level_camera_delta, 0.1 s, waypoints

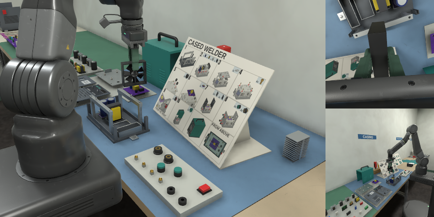R -96 333 1009, 0 100 0, -36 0 93, 24. Base. Camera 1339, 0 44 90, 100 0 0

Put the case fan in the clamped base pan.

R490501447500486500476 B500499500
